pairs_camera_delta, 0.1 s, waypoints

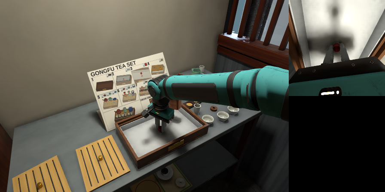R 77 149 822, 6 82 57, -78 -32 54, 20. Camera 1425, -6 -82 -57

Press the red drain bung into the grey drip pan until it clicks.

position x=+0 y=-2 z=-1 rotation rx=-0.3 ry=+0.3 rz=-0.4 grip=-20
